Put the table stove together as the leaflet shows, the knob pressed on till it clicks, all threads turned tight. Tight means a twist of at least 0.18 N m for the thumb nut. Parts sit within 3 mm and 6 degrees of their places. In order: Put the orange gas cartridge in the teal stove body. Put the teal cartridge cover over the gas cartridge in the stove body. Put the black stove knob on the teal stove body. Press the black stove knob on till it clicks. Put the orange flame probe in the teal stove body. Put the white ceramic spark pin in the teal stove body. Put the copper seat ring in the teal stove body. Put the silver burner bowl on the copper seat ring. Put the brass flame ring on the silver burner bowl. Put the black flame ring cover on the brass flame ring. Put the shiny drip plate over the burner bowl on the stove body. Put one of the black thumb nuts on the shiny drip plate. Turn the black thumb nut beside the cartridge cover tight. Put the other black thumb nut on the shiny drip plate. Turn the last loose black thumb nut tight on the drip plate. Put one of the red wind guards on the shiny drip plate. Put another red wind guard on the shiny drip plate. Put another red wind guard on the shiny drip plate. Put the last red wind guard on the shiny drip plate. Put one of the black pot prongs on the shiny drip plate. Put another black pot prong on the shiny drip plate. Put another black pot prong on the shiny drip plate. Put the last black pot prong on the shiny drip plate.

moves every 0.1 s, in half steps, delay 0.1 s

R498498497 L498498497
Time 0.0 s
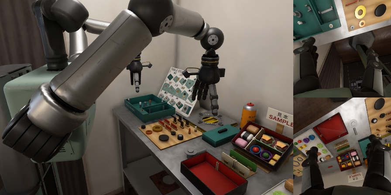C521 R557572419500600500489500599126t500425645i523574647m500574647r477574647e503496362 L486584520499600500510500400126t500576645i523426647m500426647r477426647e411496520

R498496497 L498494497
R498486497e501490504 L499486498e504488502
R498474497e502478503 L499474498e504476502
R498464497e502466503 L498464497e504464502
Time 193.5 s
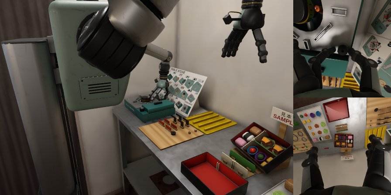C521 R586528418500600500467501594126t500425645i523574647m500574647r477574647e543447352 L529627576494600495587508548030t500524645i523398629m500476647r477398630e483522534

R498498495 Lt500502500
hold
L498496495
hold
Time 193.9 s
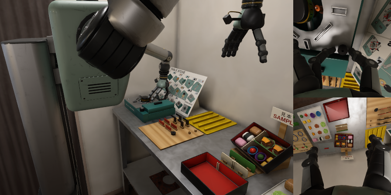C521 R586527418501600500467500594126t500425645i523574647m500574647r477574647e543447352 L529627576494600495587508548032t500525645i523398629m500476647r477398630e483522535

hold
L471496504500504500500
L453496508502508499500
L481496498t500499500
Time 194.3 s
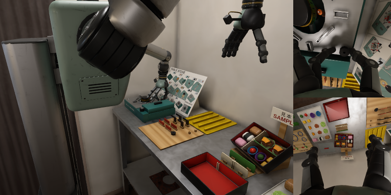C521 R586528418500600500467500594126t500425645i523574647m500574647r477574647e543447352 L526626577494600495588508547034t500528645i523398629m500476647r477398630e480522536

L517496479
L521498455t500495499
L509498443t500494499
L521498473t500493499
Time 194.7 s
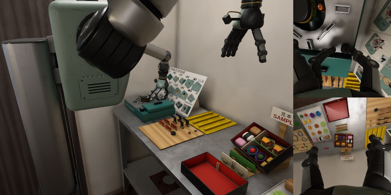C521 R586528418500600500467500594126t500425645i523574647m500574647r477574647e543447352 L528626571494600496589507545035t500529645i523398629m500476647r477398630e476520538

L545498512t500493499
L531496525e579518457
L487496524t500499500e516500491
L469496534t500502500e507506497
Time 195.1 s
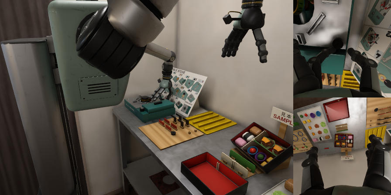C521 R586528418500600500467500594126t500425645i523574647m500574647r477574647e543447352 L533626575494600495589508545030t500523645i523398629m500475647r477398630e486522533

L480498548e552534465
L486496533m500504499e537524475
L472496495
L448498473m500501500
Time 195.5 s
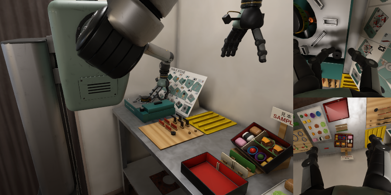C521 R586528418500600500467500594126t500425645i523574647m500574647r477574647e543447352 L528627581493600495589508545031t500525645i523398629m500476646r477398630e486523532

L464494468
L506494471
L529496463
L522498442498502501500
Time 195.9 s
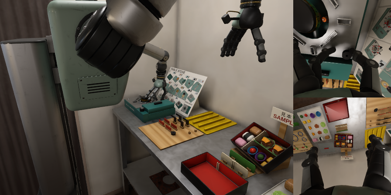C521 R585527418501600500467501594126t500425645i523574647m500574647r477574647e543447352 L526626576494600496589507546036t500529645i523398629m500476647r477398630e478520537

L514498450
L533496490t500494499
L543494522
L512496527
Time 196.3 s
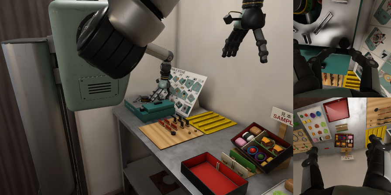C521 R585527417501600500467500594126t500425645i523574647m500574647r477574647e543447352 L532626572494600496589508545032t500526645i523398629m500476647r477398630e480520536

L476500529t500499500
L476500539t500501500e527518481
L488498545e551530463
L482494515m500504499
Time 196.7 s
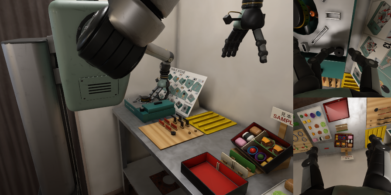C521 R585527418501600500467501594126t500425645i523574647m500574647r477574647e543447352 L530627581493600495589508545033t500525645i523398629m500474647r477398630e491525529

L459496481
L449494470m500501500
L484494470
L525496469
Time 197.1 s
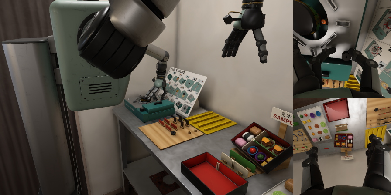C521 R585527418501600500467501594126t500425645i523574647m500574647r477574647e543447352 L524626578494600496589507545032t500527645i523398629m500476647r477398630e477520537

L529498454
L514498439t500497500
L522498470t500495499
L546496510t500494499e591520454
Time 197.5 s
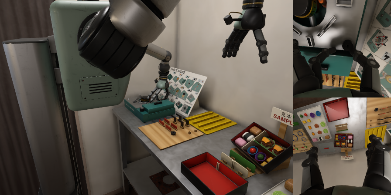C521 R586528418500600500467500594126t500425645i523574647m500574647r477574647e543447352 L528626571493600496589508545034t500528645i523398629m500476647r477398630e476519538

L529494526e575516457
L488494527t500499500
L470500536
L486500550t500501500
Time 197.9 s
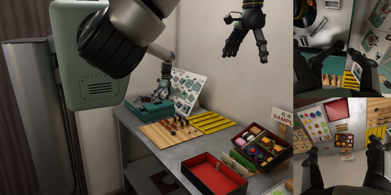C521 R586528418500600500467500594126t500425645i523574647m500574647r477574647e543447352 L531626577493600495589508545033t500525645i523398629m500474647r477398630e486521533

L482500528
L463498486
L447496469
L481490467
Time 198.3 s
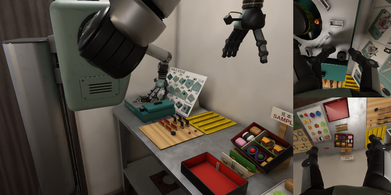C521 R586528418500600500467500594126t500425645i523574647m500574647r477574647e543447352 L524627579494600496589508545031t500525645i523398629m500476647r477398630e479521537

L523492468
L529496454t500498500
L514498439
L521498469t500495499
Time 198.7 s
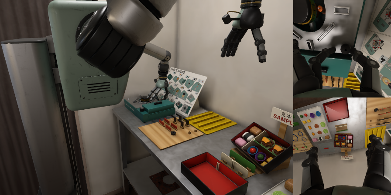C521 R586528418500600500467501594126t500425645i523574647m500574647r477574647e543447352 L528626573494600496589507545036t500530646i523398629m500476647r477398630e478520537

L546498510t500494499
L532496527t500496499e580520455
L487496524t500498500
L469498534t500501500
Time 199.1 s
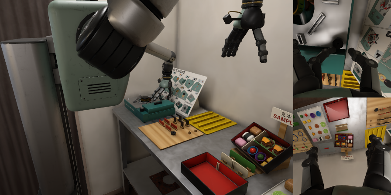C521 R586528418500600500467500594126t500425645i523574647m500574647r477574647e543447352 L532626575493600495589508545031t500524645i523398629m500475647r477398630e486521533

L483498549
L485498531
L470498492
L448498473
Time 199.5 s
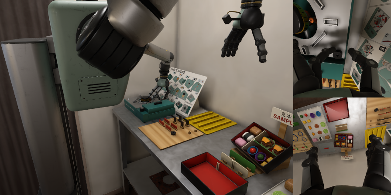C521 R586528418500600500467500594126t500425645i523574647m500574647r477574647e543447352 L527627581493600495589508545032t500525645i523398629m500476647r477398630e485523533

L469492470
L511492471
L531496462
L521498440t500498500
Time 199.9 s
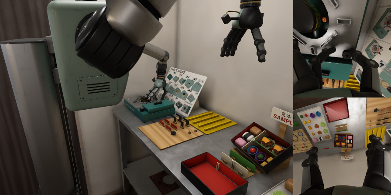C521 R585527418501600500466501594126t500425645i523574647m500574647r477574647e543447352 L526626576494600496589507546035t500529645i523398629m500476647r477398630e479520537

L517498451
L537498485t500493499
L544494520
L507494525t500498500
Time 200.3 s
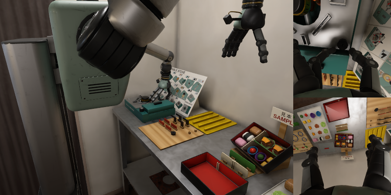C521 R585527417501600500467500594126t500425645i523574647m500574647r477574647e543447352 L533626572494600496589508545032t500526645i523398629m500476647r477398630e481520536

L471498528
L472502544
L483504554t500501500e556536459
L495504509502498499500e512506492
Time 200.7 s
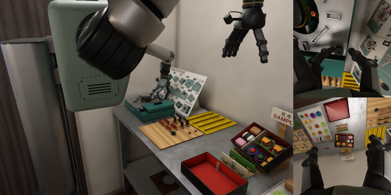C521 R585527418501600500467500594126t500425645i523574647m500574647r477574647e543447352 L530627581493600495589508545033t500525645i523398629m500474647r477398630e492526529

L488498464502494499500
L486492460
L492490477
hold
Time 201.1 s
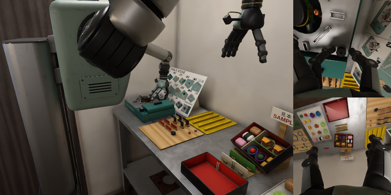C521 R585527418501600500467501594126t500425645i523574647m500574647r477574647e543447352 L529626576494600496588507548032t500526645i523398629m500476647r477398629e482521535

hold
hold
hold
L497498499
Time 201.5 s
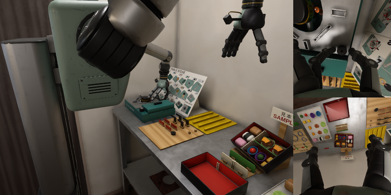C521 R586528418500600500467500594126t500425645i523574647m500574647r477574647e543447352 L529627576494600495588508548032t500526645i523398629m500476647r477398630e482521535

L496498500
hold
hold
hold
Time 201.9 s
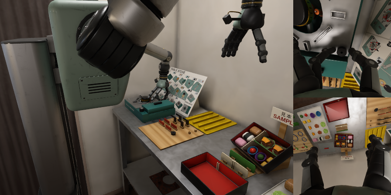C521 R585527418501600500467500594126t500425645i523574647m500574647r477574647e543447352 L529627576494600495588507548032t500526645i523398629m500476647r477398630e482522535

hold
L499498492
L499498487500502500500
L497496488
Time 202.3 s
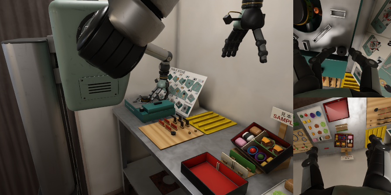C521 R586527418500600500467500594126t500425645i523574647m500574647r477574647e543447352 L529627576494600495588508547032t500526645i523398629m500476647r477398630e482522535

L497496493
hold
hold
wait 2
L498496495
